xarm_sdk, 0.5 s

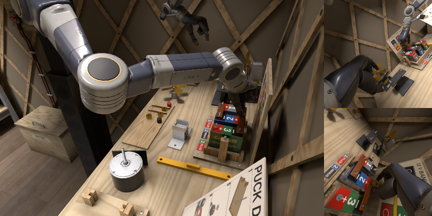R 589 0 149, 32 -2 -95, 8 100 0, 9, tips 15 30 124, 15 63 125, 7 45 62, -11 43 56, -22 42 51. L 364 346 260, 48 -21 -85, -78 35 -52, 31, tips 15 -15 125, 15 -78 125, 6 -43 74, -10 -41 66, -22 -39 59. Base. Camera 579 -625 574, -34 75 -57, 92 38 -5
right.set_servo_cartesian([588.8, -0.4, 149.1, 179.7, 18.4, 175.3])
right.set_gripper_position(80)
right.move_thumb(15.4, 29.9, 123.9)
right.move_index(15.2, 63.0, 124.9)
right.move_middle(6.6, 44.9, 62.2)
right.move_ring(-10.6, 43.4, 55.7)
right.move_little(-22.1, 42.1, 51.1)
left.set_servo_cartesian([364.0, 346.0, 260.0, -148.6, 0.1, -113.8])
left.set_gripper_position(271)
left.move_thumb(15.2, -15.1, 124.6)
left.move_index(15.0, -78.2, 125.5)
left.move_middle(6.1, -43.3, 74.2)
left.move_ring(-9.8, -40.6, 65.6)
left.move_little(-21.6, -38.7, 59.4)
base.move(0.0, 0.0, 0.0)

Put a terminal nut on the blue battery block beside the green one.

right.set_servo_cartesian([589.7, 1.1, 144.6, 179.8, 18.4, 175.3])
right.set_gripper_position(0)
right.move_thumb(17.1, 51.0, 116.7)
right.move_index(18.7, 41.9, 117.0)
right.move_middle(6.5, 45.0, 62.1)
right.move_ring(-10.8, 43.7, 55.3)
right.move_little(-21.6, 42.1, 51.2)
left.set_servo_cartesian([363.8, 345.9, 260.2, -148.5, 0.1, -113.8])
left.set_gripper_position(269)
left.move_thumb(15.1, -14.6, 124.6)
left.move_index(15.0, -78.0, 125.5)
left.move_middle(6.1, -43.8, 73.6)
left.move_ring(-9.9, -40.7, 64.9)
left.move_little(-21.3, -38.8, 58.6)
base.move(-0.1, -0.1, 0.0)
